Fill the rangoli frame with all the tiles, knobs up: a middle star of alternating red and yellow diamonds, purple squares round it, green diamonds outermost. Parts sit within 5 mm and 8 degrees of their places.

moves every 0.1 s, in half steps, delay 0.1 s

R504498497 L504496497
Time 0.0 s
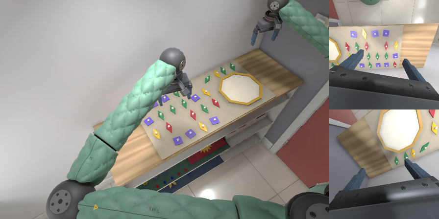C555 R619684484500600500403500476110e709678409 L497672382500600500403500476110e433633274

B500502502
B499509507
R499496497 B498517513
B497524518
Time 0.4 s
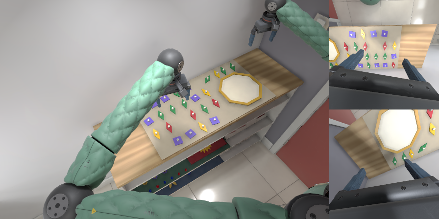C555 R614684483500600500403500475110e706678409 L494672380500600500403500475110e431632271

B497532524
B496539530
B495543533
L501498498 B494548537
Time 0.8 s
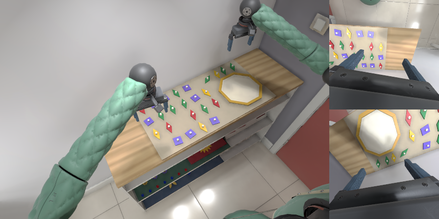C555 R575684474500600500406500466110e673678409 L465672360500600500406500466110e413632245

B494550538
B494549538
B494549539
B494548538
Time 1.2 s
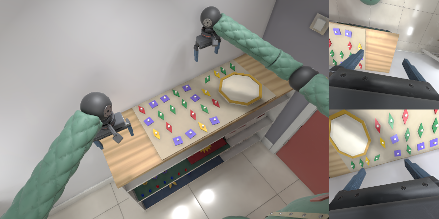C555 R535684460500600500410500457110e644677406 L437672335500600500410500457110e399632220

B494545534
B495538530
B496532526
B497525519
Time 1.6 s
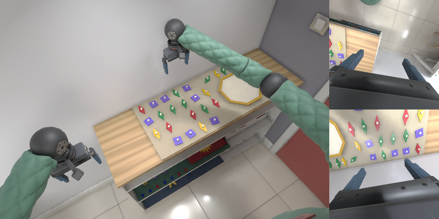C555 R494683441500600500415501447110e604678398 L410672306500600500415500447110e384633184

B498518514
B500509507
hold
hold
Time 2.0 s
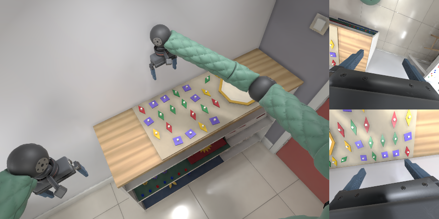C555 R485684436500600500417500445110e596678396 L405672299500600500417500445110e381633177

hold
hold
hold
hold
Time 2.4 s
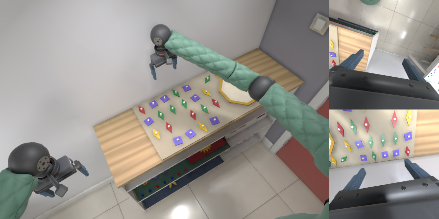C555 R485684436500600500417500445110e595678396 L405672299500600500417500445110e381633176

hold
hold
hold
R505498498500500500460
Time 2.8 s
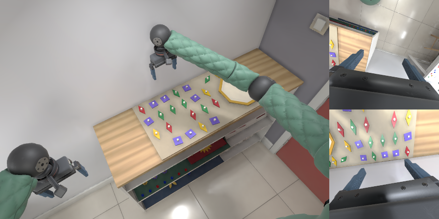C555 R485684436500600500417500445110e595678396 L405672299500600500417500445110e381633176

R508500497500500500460e496492503
R517506497500500500460e511488505
R541518498500502500460e544484511
R564534496500504500460e575478515
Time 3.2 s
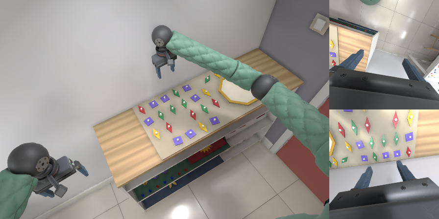C555 R488685436500600500416501445059e598676397 L405672299500600500416500445110e381632176

R587548497501506503475e607464518
R603558496499506502500e618466510
R610564495497506501500e608496494
R608566494499506502500e597520481
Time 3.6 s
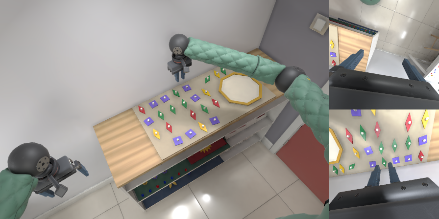C555 R508697435500600501414501449023e623670400 L405672299500600500416500445110e381633176

R606566493500506500500e593524475
R609566492498508499500e592520472
R611568493498508499500e594516469
R610566495500506500500
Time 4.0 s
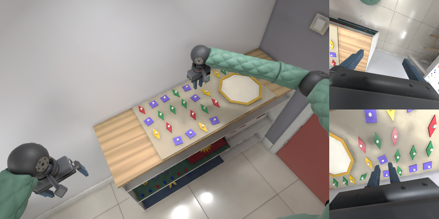C555 R531713434500600500412500453023e647673395 L405672299500600500417500445110e381633176

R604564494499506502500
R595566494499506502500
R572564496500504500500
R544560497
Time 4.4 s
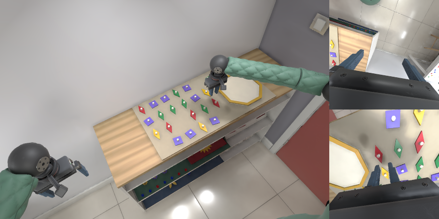C555 R554729433499600500409500457023e671675385 L405672299500600500417500445110e381633176

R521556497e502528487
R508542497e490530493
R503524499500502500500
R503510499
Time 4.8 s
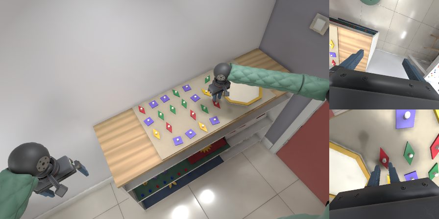C555 R557740433500600500409500458023e673679382 L405672300500600500416500445110e381633176

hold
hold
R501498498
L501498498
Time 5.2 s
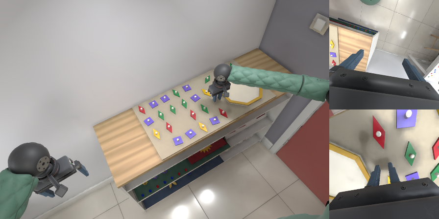C555 R557740433500600500409500458023e673679382 L405672299500600500416500445110e381633176

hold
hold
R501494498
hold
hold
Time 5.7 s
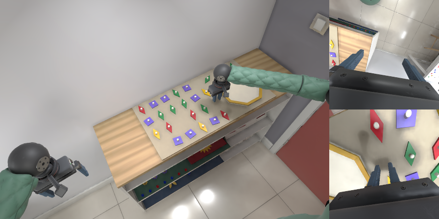C555 R557740433500600500409500458023e673679382 L405672299500600500416500445110e381633176

hold
R501488498
R502480496
R506478487
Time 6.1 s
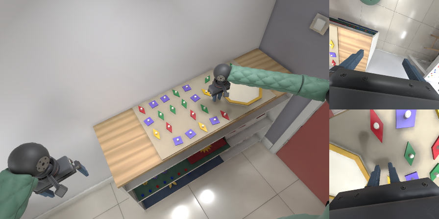C555 R557739433500600500409500458023e673679382 L405672299500600500417500445110e381633176

R513482475
R525492445
R538502420
R539510412
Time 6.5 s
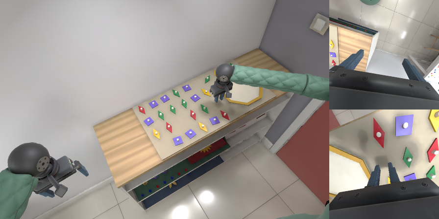C555 R559736427500600500409500458023e678677381 L405672300500600500416500445110e381633176

R535514421
R523514449
R512510477
R504504493
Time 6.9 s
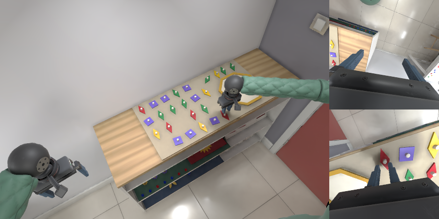C555 R566739411499600501409500458023e688675375 L405672299500600500417500445110e381633176

hold
hold
hold
hold
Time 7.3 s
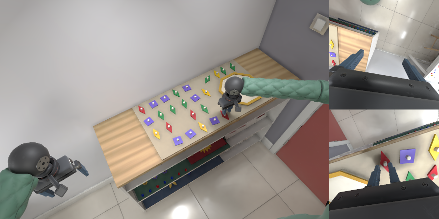C555 R567740410500600500409500458023e688675375 L405672300500600500416500445110e381633176

hold
hold
R498498499
R496498500
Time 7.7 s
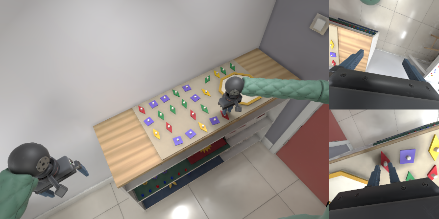C555 R567740410500600500409500458023e688675375 L405672299500600500416500445110e381633176

R496500500
R498508499501498498500
R501516498
R504520497500500500500
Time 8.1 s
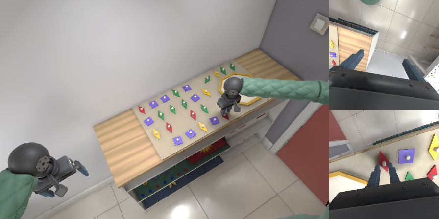C555 R566741410500600500409500458023e687676375 L405672299500600500416500445110e381633176

R503518499
R501512498
R501508498
R501504498
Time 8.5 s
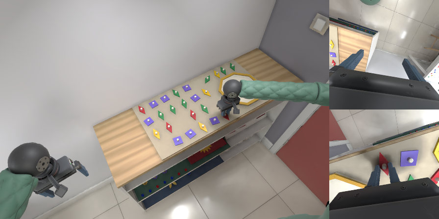C555 R566745410500600500409500458023e687677375 L405672299500600500416500445110e381633176

R501500498
hold
hold
R501498498500500500477
hold
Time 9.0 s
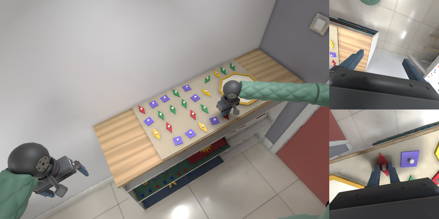C555 R566746410500600500409500458023e687678375 L405672299500600500417500445110e381633176

hold
hold
R503486499e492494507
R503466499
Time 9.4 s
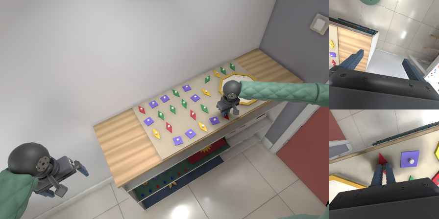C555 R566746410500600500409500458011e687678375 L405672299500600500416500445110e381633176

R503452504
R506452510500498500500
R517460529500494500500
R528472556500488500500
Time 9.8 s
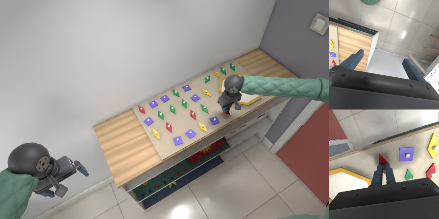C555 R567737412500600500410500456011e688674376 L405672299500600500416500445110e381633176

R537482581499484502500
R545492594500482500500
R549498598500480500500
R548498600502480501500
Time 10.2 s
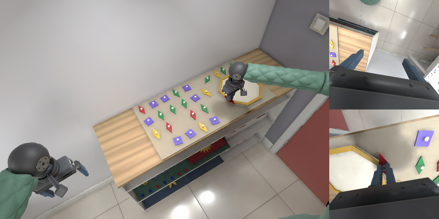C555 R575734431500600499416500445011e689670377 L405672300500600500417500445110e381633176

R548500600502480501500
R547502602503478499500
R543504593503480499500
R536506576503484499500e470504519
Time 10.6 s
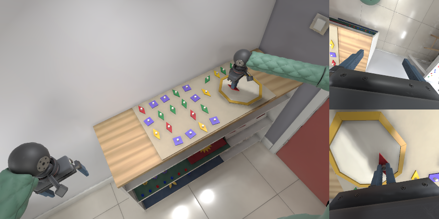C555 R585735453500600499426499433011e688668378 L405672300500600500417500445110e381633176

R525506553502490501500e473504518
R512504526500494500500
R503500508
R501500498
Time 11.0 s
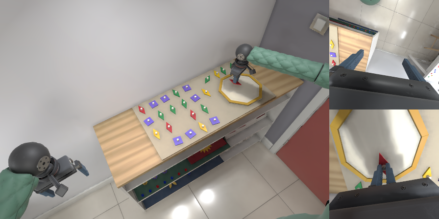C555 R589737464500600499431499427011e685668380 L405672300500600500416500445110e381633176

hold
R501498498
hold
hold
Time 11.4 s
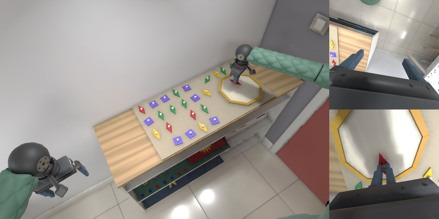C555 R589737464500600500431500428011e685668380 L405672300500600500417500445110e381633176

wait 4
R500496496
hold
hold
hold
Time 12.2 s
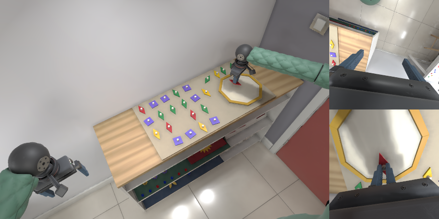C555 R589737463500600500431500428011e685668380 L405672300500600500417500445110e381633176

R499506497
R499516497503500499500
R499518497
R499514497
